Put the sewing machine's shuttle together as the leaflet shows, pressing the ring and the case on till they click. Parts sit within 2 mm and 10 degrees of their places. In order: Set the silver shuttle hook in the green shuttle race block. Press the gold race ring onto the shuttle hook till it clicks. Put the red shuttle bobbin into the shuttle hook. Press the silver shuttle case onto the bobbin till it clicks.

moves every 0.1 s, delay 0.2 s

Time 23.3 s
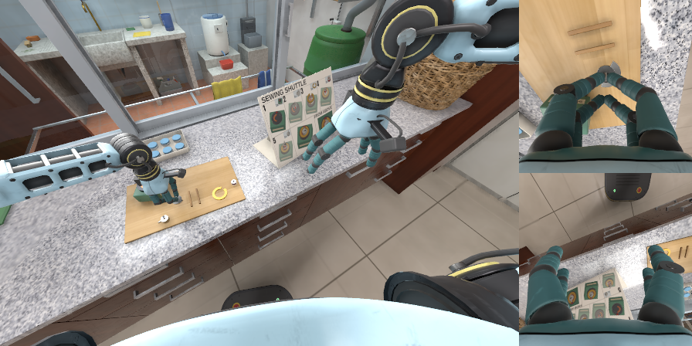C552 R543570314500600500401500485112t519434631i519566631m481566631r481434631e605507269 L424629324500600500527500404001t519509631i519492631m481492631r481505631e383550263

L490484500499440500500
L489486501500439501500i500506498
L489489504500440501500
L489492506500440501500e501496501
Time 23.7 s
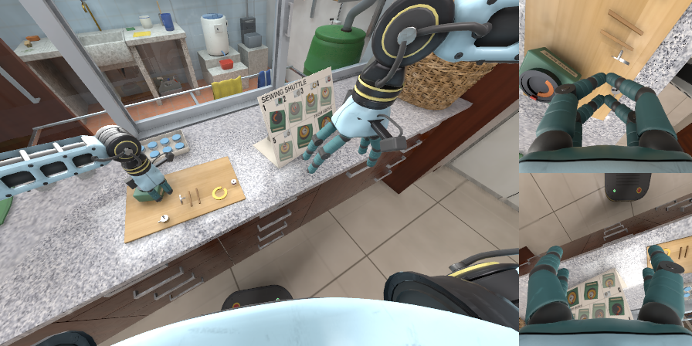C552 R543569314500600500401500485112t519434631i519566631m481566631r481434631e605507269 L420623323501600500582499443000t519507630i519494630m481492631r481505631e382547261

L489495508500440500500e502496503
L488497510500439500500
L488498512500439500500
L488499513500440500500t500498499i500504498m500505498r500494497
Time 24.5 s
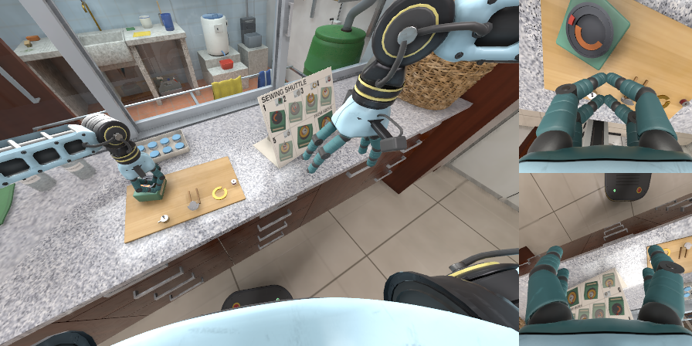C552 R543569314500600500401500485112t519434631i519566631m481566631r481434631e605507269 L412621331501600499569500573000t519508630i519495631m481492631r481505631e383546262

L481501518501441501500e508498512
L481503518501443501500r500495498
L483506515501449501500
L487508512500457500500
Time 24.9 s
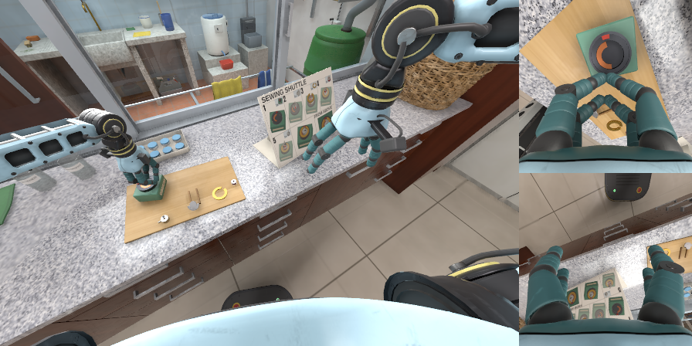C552 R543570314500600500401500485112t519434631i519566631m481566631r481434631e605507269 L407621336500600499514501599000t519507630i519494630m481492631r481505631e385546266

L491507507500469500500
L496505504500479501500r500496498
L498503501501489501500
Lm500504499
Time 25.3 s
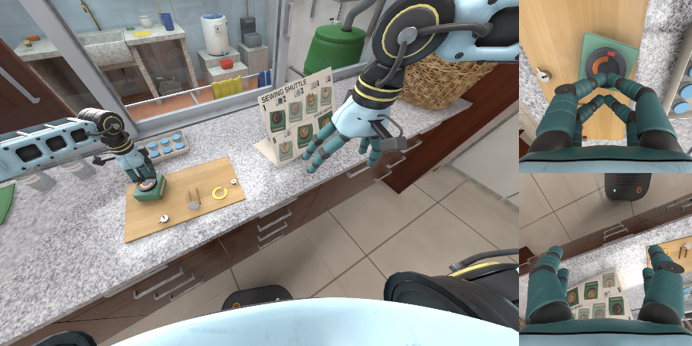C552 R543569314500600500401500485112t519434631i519566631m481566631r481434631e605507269 L401624341501600499459501591000t519507630i519494630m481492631r481505631e387547269

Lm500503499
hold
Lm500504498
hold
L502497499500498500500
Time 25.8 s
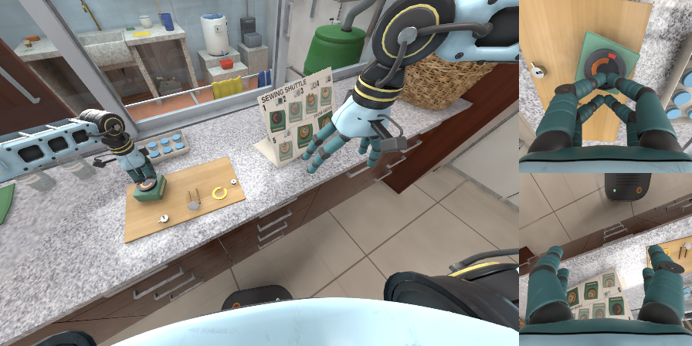C552 R543569314500600500401500485112t519434631i519566631m481566631r481434631e605507269 L401624342500600500453500588000t519507630i519494630m481492631r481505631e387548269

L503493498500495500500
L511490497500489500500
L522488495500482500500m500503499
L535490492500475500500
L546494490500469500500
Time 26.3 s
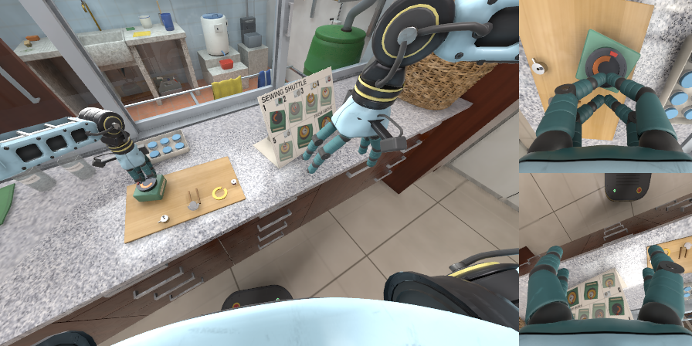C552 R543569314500600500401500485112t519434631i519566631m481566631r481434631e605507269 L402623341500600500448500585000t519507630i519494630m481492631r481505631e387547269

L552499490500465500500
L554504489500463500500m500503498e513495515
L552511489500462499500e515497517
L550519490500462499500
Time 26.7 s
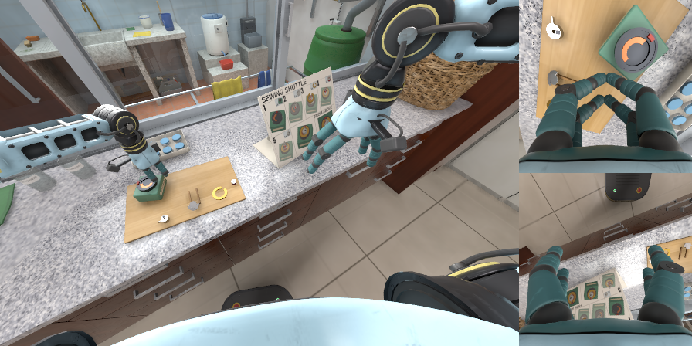C552 R543569314500600500401500485112t519434631i519566631m481566631r481434631e605507269 L413621339500600500426499568000t519507630i519494630m481492631r481505631e389545270

L544525491500464499500r500497498
L536530492500467499500
L525528494500473499500
L514523496500480499500
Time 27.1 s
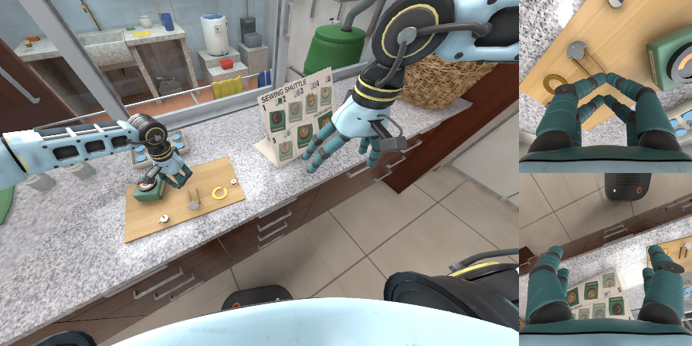C552 R543569314500600500401500485112t519434631i519566631m481566631r481434631e605507269 L432626336499600500403499525000t519507630i519494630m481491630r481504631e393545276

L506515497500488499500
hold
hold
hold
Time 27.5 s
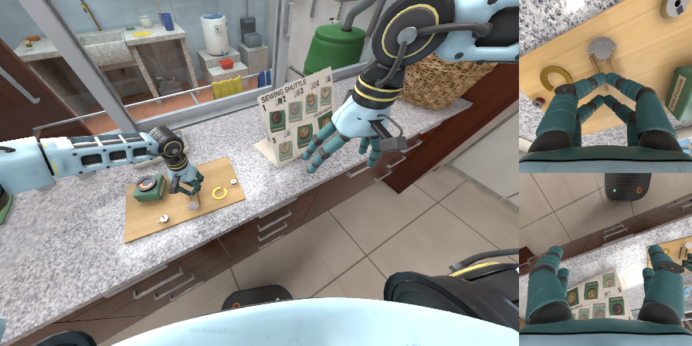C552 R543569314500600500401500485112t519434631i519566631m481566631r481434631e605507269 L439635335500600500400500498000t519507630i519494630m481492630r481505630e397548279

hold
L501504498
L502508497
L502511496
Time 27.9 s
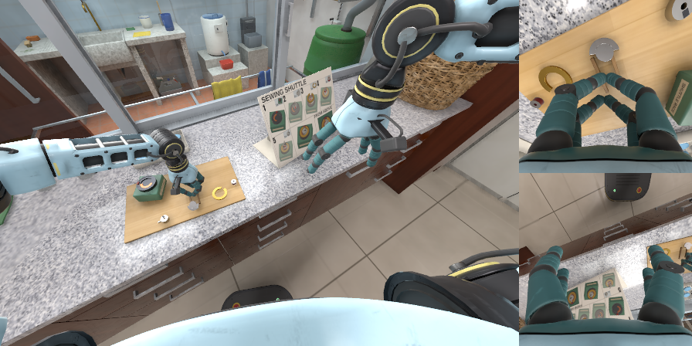C552 R543569314500600500401500485112t519434631i519566631m481566631r481434631e605507269 L439635335500600500400500497000t519507630i519494630m481492630r481505630e397548279

L501512497
L500511497
L500509497
L500505495
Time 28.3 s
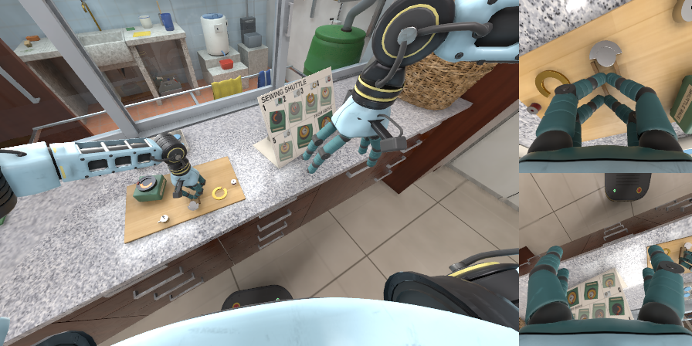C552 R543569314500600500401500485112t519434631i519566631m481566631r481434631e605507269 L440639334500600500400500497000t519507630i519494630m481492630r481505630e397550280

L500502493
L500499492
L500496492
L500493492t500499500
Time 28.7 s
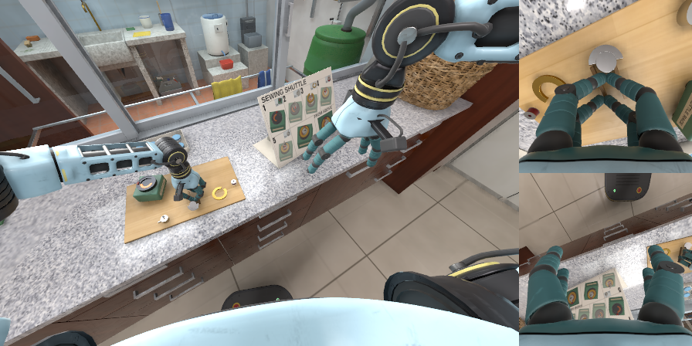C552 R543569314500600500401500485112t519434631i519566631m481566631r481434631e605507269 L440641333500600500400500497000t519507630i519494630m481491630r481504630e397551280

L501492492t500498499i500505498m500505498r500495498
L501493491t500497499m500506498r500494498
L500494490
L500494489
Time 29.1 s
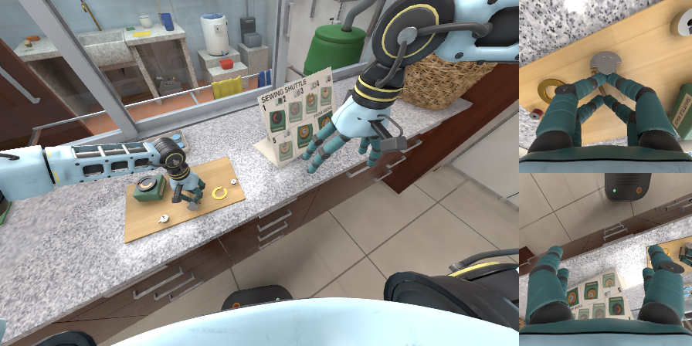C552 R543569314500600500401500485112t519434631i519566631m481566631r481434631e605507269 L440639330500600500400500497000t519508630i519495630m481492630r481504630e396550278

L500495489m500506498
L500497489i500505498r500494497
L500499489m500507498r500493497
L500500489
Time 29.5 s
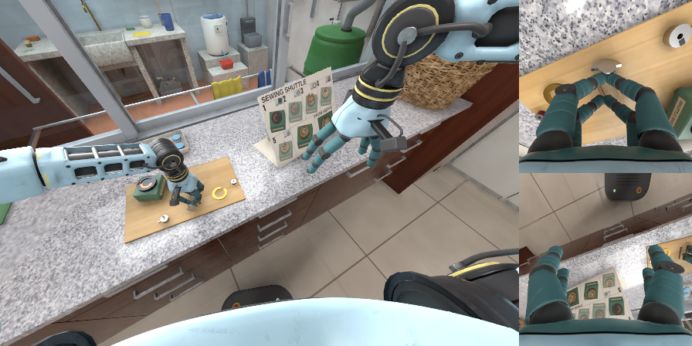C552 R543569314500600500401500485112t519434631i519566631m481566631r481434631e605507269 L440637327500600500400500497000t519507630i519495630m481492630r481504631e394548277

L500500490
L500500491
L500498491
L500495493
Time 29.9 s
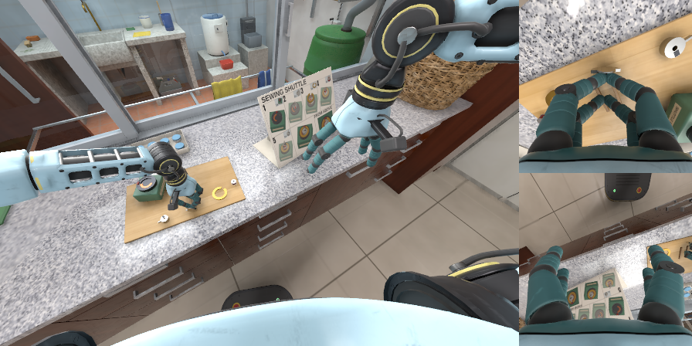C552 R543569314500600500401500485112t519434631i519566631m481566631r481434631e605507269 L440637324500600500400500497000t519507630i519495630m481492631r481504631e392548275

L501491495i500503499m500505498r500494498
L501488498t500499500i500502499
L500486499e500491499
L500490499t500498499i500503499
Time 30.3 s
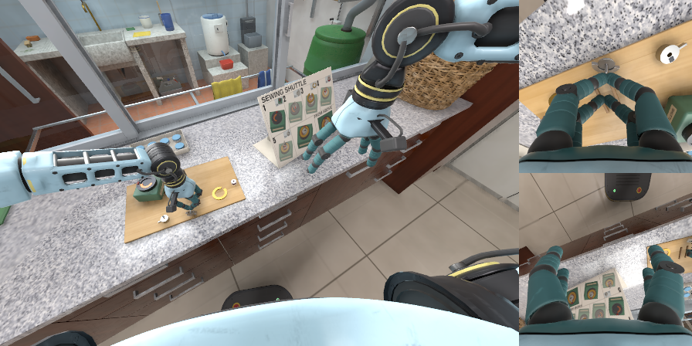C552 R543569314500600500401500485112t519434631i519566631m481566631r481434631e605507269 L440636322500600500400500497000t519507630i519496630m481492631r481505631e391547274

Lm500506498r500493497
Li500505498m500507497
Lt500497499
hold
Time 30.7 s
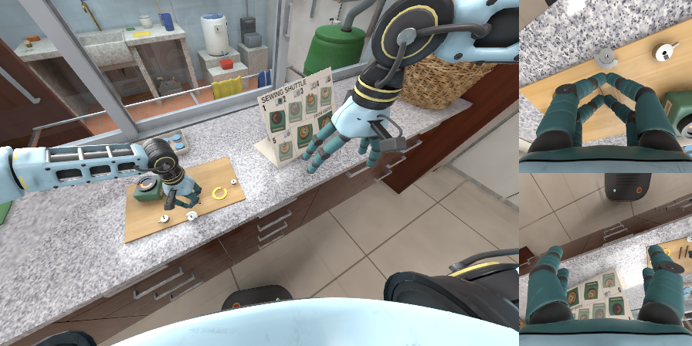C552 R543570314500600500401500485112t519434631i519566631m481566631r481434631e605507269 L440633322500600500400500497000t519508630i519495630m481492631r481504631e391545273

Lt500498499i500503498m500505498r500495497
L500499498500502500500t500499499i500502499m500503498r500496498
L500499497500507500500t500504500i500495500m500497499r500505499
L501499495500517500500t500510501i500488501m500490500r500513500
L503500493500530500500t500511501i500486501m500488501r500515500
L504501491500542500500m500491501
L505501489500552500500t500504500r500506500
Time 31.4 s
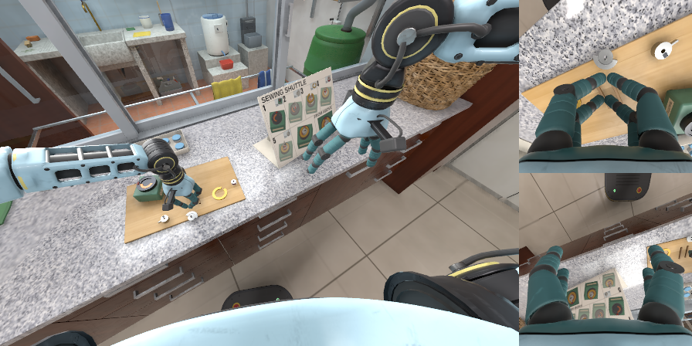C552 R543570314500600500401500485112t519434631i519566631m481566631r481434631e605507269 L440633322500600500400500505004t519511631i519491630m481490630r481508631e391545273

L505501488500558500500
L505500487500561500500e500497499
L505500487500562500500
L505500487500562500500
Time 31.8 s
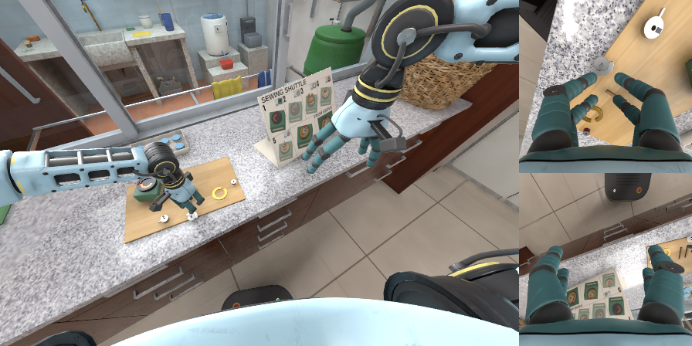C552 R543570314500600500401500485112t519434631i519566631m481566631r481434631e605507269 L442633318500600499418500557023t519520631i519481631m481481631r481519631e390546272

L505501487500559500500
L505501488500555500500
L504501490500545500500e501498501
L503500493500533500500
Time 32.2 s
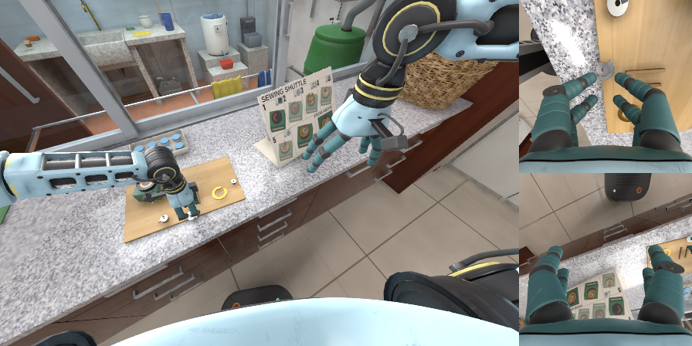C552 R543569314500600500401500485112t519434631i519566631m481566631r481434631e605507269 L444633314500600500476500597023t519520631i519480631m481481631r481519631e390545272

L502499495500520499500
hold
L500500498
hold
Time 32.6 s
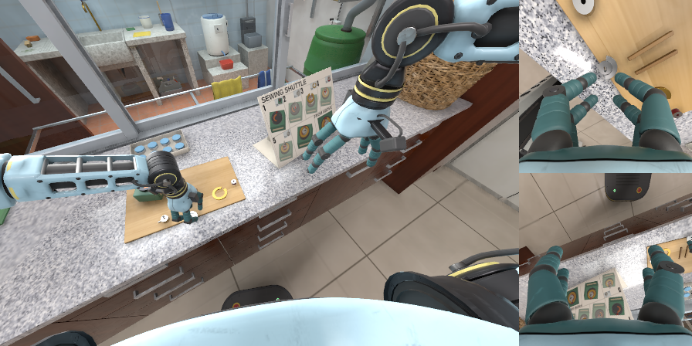C552 R543570314500600500401500485112t519434631i519566631m481566631r481434631e605507269 L445634312500600500520500598023t519520631i519480631m481481631r481519631e390545272

hold
hold
L500504499t500495500i500505500m500505500r500495500
L500509499t500496499i500505499m500505499r500496499
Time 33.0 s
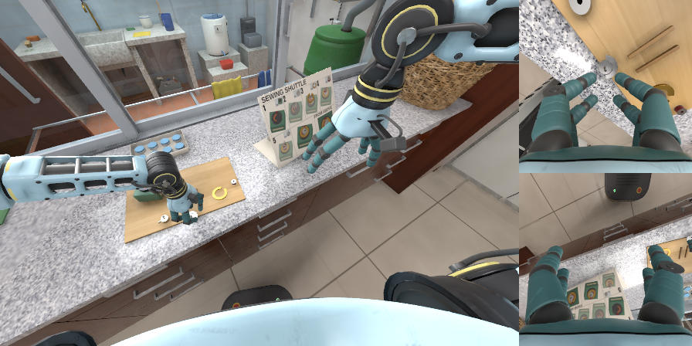C552 R543570314500600500401500485112t519434631i519566631m481566631r481434631e605507269 L445634312500600500523500597023t519520631i519480631m481481631r481519631e389545271

L500512498t500496500i500504500m500504500r500496500
L500512498500499501500t500497499i500505499m500505499r500496499
L500512498t500499500i500501500m500501500r500499500
L500511499t500497499i500505499m500505499r500496499
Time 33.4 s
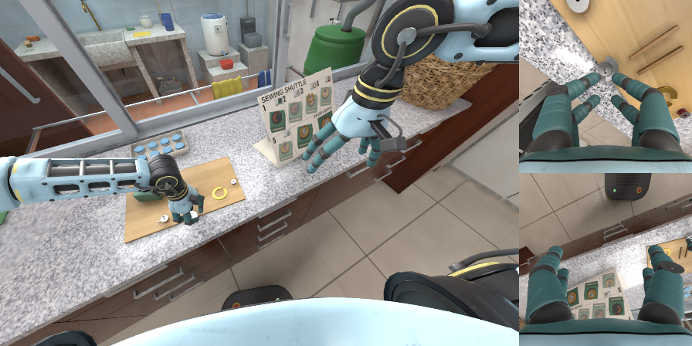C552 R543570314500600500401500485112t519434631i519566631m481566631r481434631e605507269 L445637312500600499522500597015t519516631i519485631m481485631r481516631e390546272

L500509499t500500501i500499500m500499500r500500501
L500507499
L500505499
Lt500501500
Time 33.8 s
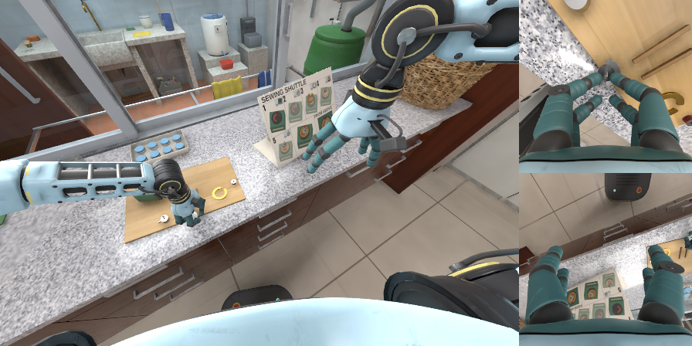C552 R543570314500600500401500485112t519434631i519566631m481566631r481434631e605507269 L445640312500600499522501598010t519514631i519487630m481487631r481513631e391548273

hold
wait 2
Lt500495500i500504500m500504500r500494500
hold
Lt500495500m500504500
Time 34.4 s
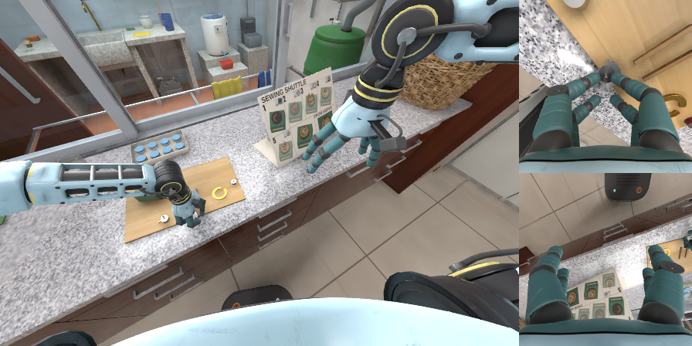C552 R543570314500600500401500485112t519434631i519566631m481566631r481434631e605507269 L445641312500600499522501598013t519515631i519485631m481486631r481514631e391548273

Lt500495500i500504500m500504500r500494500
Lt500495500i500504500m500504500r500495500
Lt500497500i500504500m500504500
Lt500500499i500499500m500504500
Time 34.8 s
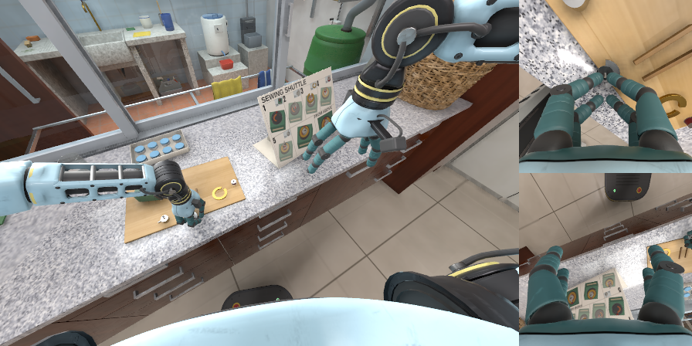C552 R543570314500600500401500485112t519434631i519566631m481566631r481434631e605507269 L445641312500600499522501598004t519509631i519489631m481490631r481509631e391548273

Lt500497499i500503499m500501500r500497499
Lt500493497i500508497m500506497r500492496
hold
L500499499t500495498i500508497
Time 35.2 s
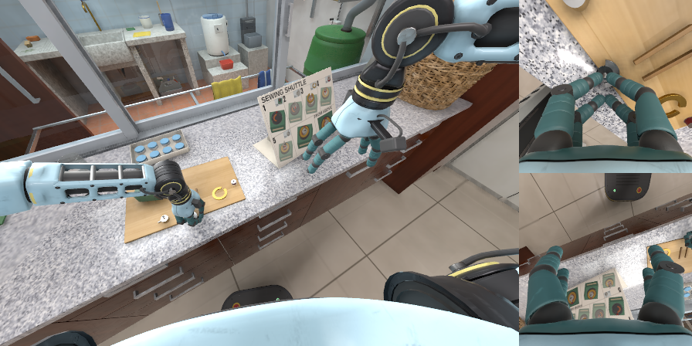C552 R543570314500600500401500485112t519434631i519566631m481566631r481434631e605507269 L445641312500600499522501598003t519508631i519489631m481492631r481506632e391548273

L500497499
L500494499
L500490499
L500486499
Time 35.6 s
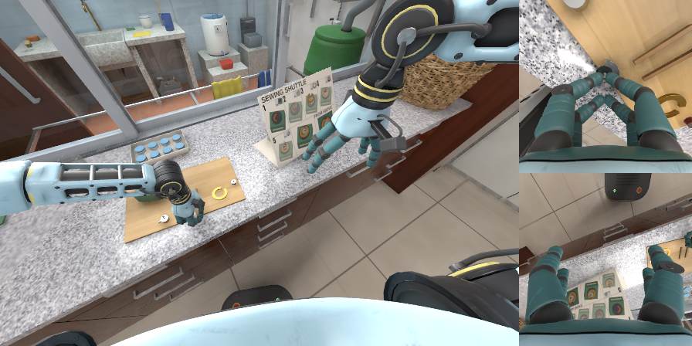C552 R543570314500600500401500485112t519434631i519566631m481566631r481434631e605507269 L445641312500600499522501598001t519507631i519489631m481492631r481505631e391548273

L500484499
L500484499
L500485499
L500488499
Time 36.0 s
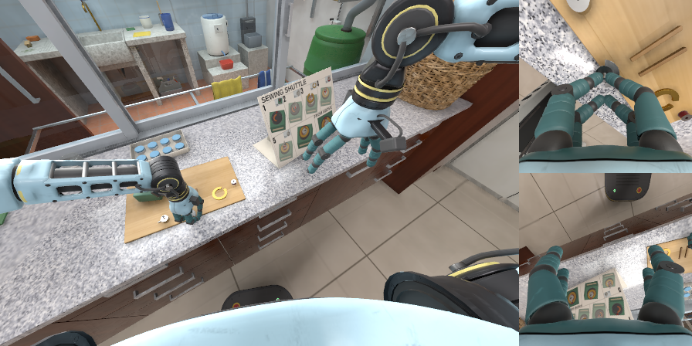C552 R543570314500600500401500485112t519434631i519566631m481566631r481434631e605507269 L445637312500600500522500598001t519507631i519489631m481492631r481505631e390546272

hold
L500496499
hold
hold
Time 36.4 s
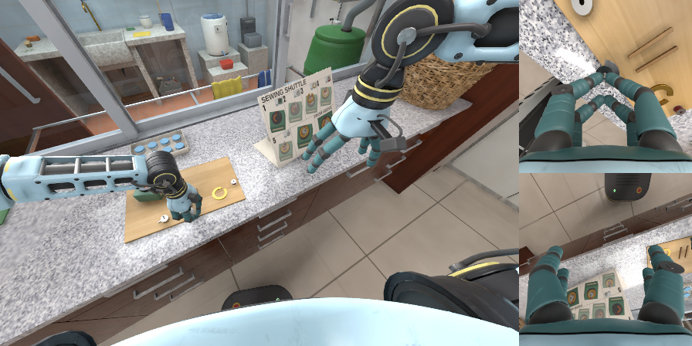C552 R543570314500600500401500485112t519434631i519566631m481566631r481434631e605507269 L445633312500600500522500598001t519507631i519489631m481492631r481505631e389545271

hold
L497498501
L493495503500499500500
L486491508500497499500
L479486513501495500500
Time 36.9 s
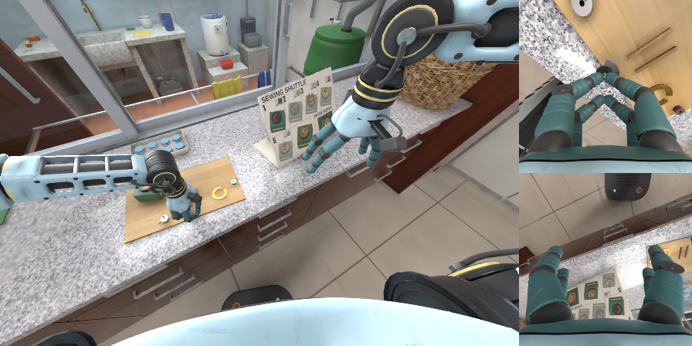C552 R543570314500600500401500485112t519434631i519566631m481566631r481434631e605507269 L445633312500600499522501598001t519507631i519489631m481492631r481505631e389545271

L470481519501493500500
L464477523500492500500e493490488
L458477527500491500500e495492491
L455479529500490500500
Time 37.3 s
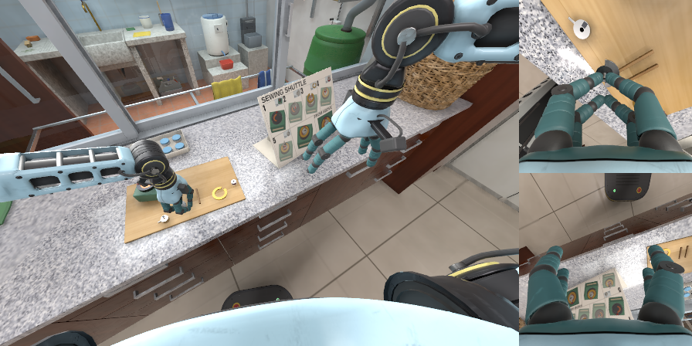C552 R543570314500600500401500485112t519434631i519566631m481566631r481434631e605507269 L438629316500600500517500599001t519507631i519489631m481492631r481505631e387544268

L452485530500490501500
L451491531500490501500
L451496531500490501500
L453499531501490501500
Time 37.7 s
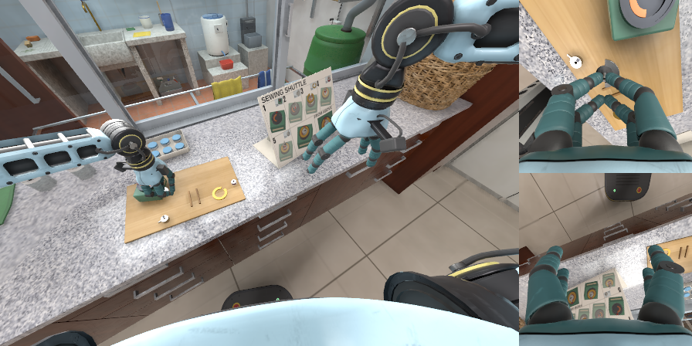C552 R543570314500600500401500485112t519434631i519566631m481566631r481434631e605507269 L421621327501600499504501600001t519507631i519489631m481492631r481505631e385542264

L458503526501491501500
L466507521501493501500
L478509514501495501500
L488509508501497501500
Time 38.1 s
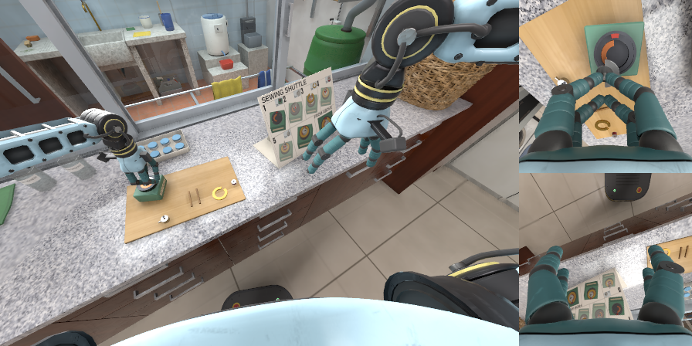C552 R543570314500600500401500485112t519434631i519566631m481566631r481434631e605507269 L406622337501600499493501600001t519507631i519489631m481492631r481505631e386544266

L495507503
hold
hold
hold
